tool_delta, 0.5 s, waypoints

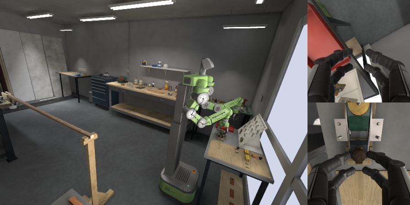R 775 706 1256, 0 100 0, 88 0 -47, 31, tips 18 -24 147, 18 24 147, -18 15 144, -18 -15 144. L 1081 669 1581, 0 100 0, 89 1 46, 26, tips 18 21 146, 18 -21 147, -18 -21 147, -18 21 147. Base. Camera 766, 3 32 95, 100 -8 0

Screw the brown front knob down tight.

R500504500500500473503t500499500i500502500m500509502r500490503 L500500500500500500499t500500500i500500500m500500500r500500500 B500500500
